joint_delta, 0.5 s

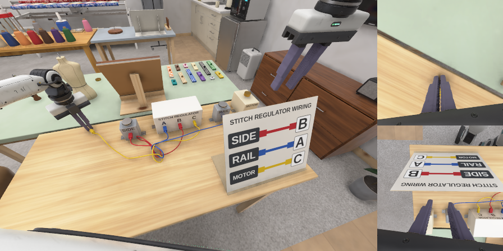R joints 124 37 -108 80 -66 94 -154, 526 -229 1138, 7 2 -100, -24 97 0, 38. L joints 83 58 -97 54 -86 76 53, 525 538 855, 2 2 -100, 84 -54 0, 4. Torso joints 381. Base. Head 6 48. Camera 148 8 1348, 66 7 -74, 11 -99 0

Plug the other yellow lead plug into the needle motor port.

R503506503535504479571500 L547501500559513622577496 B500500500
